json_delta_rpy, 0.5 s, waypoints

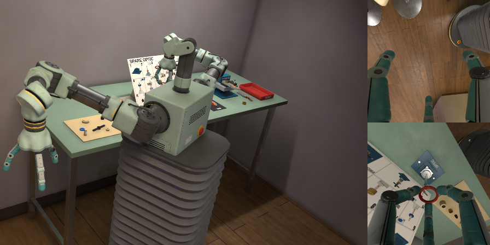R 372 -531 190, 0 0 -100, 4 100 1, 38, tips 0 -28 146, 24 13 146, -23 13 147. L 186 578 258, 0 0 -100, 0 -100 0, 142, tips 0 82 147, 71 -41 147, -71 -41 147. Base. Camera -564 1287 987, 35 -82 -45, -87 -46 18

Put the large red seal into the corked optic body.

{"right": {"position": {"x": -8.6, "y": -13.7, "z": -2.0}, "rotation": {"roll": -0.4, "pitch": 0.1, "yaw": 0.0}, "grip": 0.17, "thumb": {"thumb_x": 0.0, "thumb_y": 4.6, "thumb_z": -1.7}, "index": {"index_x": -5.9, "index_y": -4.5, "index_z": -2.6}, "middle": {"middle_x": 7.1, "middle_y": -3.9, "middle_z": -2.7}}, "left": {"position": {"x": 0.1, "y": 0.6, "z": -0.4}, "rotation": {"roll": 0.2, "pitch": 0.0, "yaw": 0.0}}, "base": {"forward": 0.0, "left": -0.2, "turn_left": 0.0}}
